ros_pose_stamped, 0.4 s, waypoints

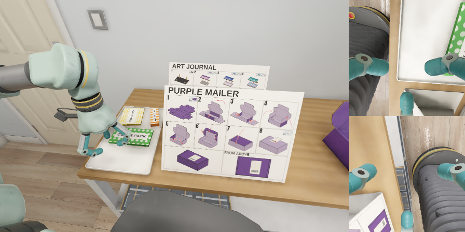R 340 -389 150, 0 -1 -100, -88 47 0, 85, tips 0 -51 147, 44 25 147, -44 26 146. L 310 289 135, 0 0 -100, 71 71 0, 48, tips 0 32 133, 27 -16 133, -28 -16 133. Base. Head 16 40. Camera 105 23 477, 74 21 -64, 28 -96 0
right_pose: {position: {x: 0.3396, y: -0.3893, z: 0.1498}, orientation: {x: 0.513, y: -0.858, z: 0.003, w: 0.000}}
right_gripper: {position: 0.0855}
right_thumb: {thumb_x: 0.0000, thumb_y: -0.0507, thumb_z: 0.1466}
right_index: {index_x: 0.0439, index_y: 0.0252, index_z: 0.1465}
right_middle: {middle_x: -0.0440, middle_y: 0.0256, middle_z: 0.1464}
left_pose: {position: {x: 0.3096, y: 0.2891, z: 0.1348}, orientation: {x: -0.383, y: -0.924, z: 0.002, w: 0.001}}
left_gripper: {position: 0.0477}
left_thumb: {thumb_x: 0.0000, thumb_y: 0.0318, thumb_z: 0.1329}
left_index: {index_x: 0.0275, index_y: -0.0159, index_z: 0.1333}
left_middle: {middle_x: -0.0276, middle_y: -0.0160, middle_z: 0.1327}
base: {forward: 0.0000, left: 0.0000, turn_left: 0.000}
head: {pan: 0.280, tilt: 0.697}

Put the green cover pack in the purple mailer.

right_pose: {position: {x: 0.3399, y: -0.3893, z: 0.1497}, orientation: {x: 0.513, y: -0.858, z: 0.003, w: 0.000}}
right_gripper: {position: 0.0860}
right_thumb: {thumb_x: 0.0000, thumb_y: -0.0508, thumb_z: 0.1466}
right_index: {index_x: 0.0438, index_y: 0.0260, index_z: 0.1464}
right_middle: {middle_x: -0.0441, middle_y: 0.0256, middle_z: 0.1463}
left_pose: {position: {x: 0.4046, y: 0.3054, z: 0.1031}, orientation: {x: -0.585, y: -0.811, z: 0.000, w: 0.000}}
left_gripper: {position: 0.1112}
left_thumb: {thumb_x: 0.0000, thumb_y: 0.0665, thumb_z: 0.1462}
left_index: {index_x: 0.0577, index_y: -0.0331, index_z: 0.1461}
left_middle: {middle_x: -0.0578, middle_y: -0.0337, middle_z: 0.1461}
base: {forward: 0.0000, left: 0.0003, turn_left: 0.000}
head: {pan: 0.277, tilt: 0.698}
